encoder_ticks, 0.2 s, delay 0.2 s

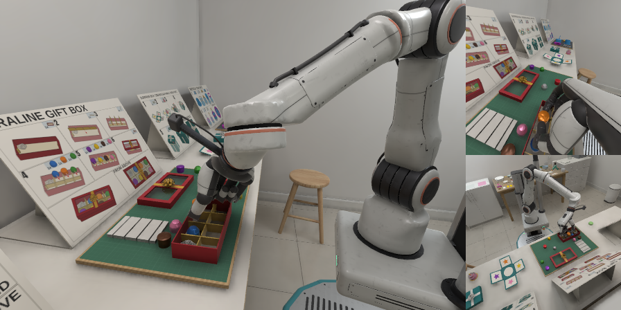R joints -49 9 110 -69 86 128, 521 263 58, 40 12 -91, 22 -97 -3, 12, tips 24 42 154, 25 88 156, 9 63 96, -14 58 85, -31 57 77. Torso joints 323. Base. Camera 280 673 358, 34 -88 -33, -93 -37 3
1489,2151,3301,1260,3029,3509,12,24,42,154,25,88,156,9,63,96,-14,58,85,-31,57,77,323,0,0,2048

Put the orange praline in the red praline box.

1488,2151,3302,1267,3023,3508,8,24,44,153,25,85,155,9,63,96,-14,58,86,-30,57,77,323,0,0,2048
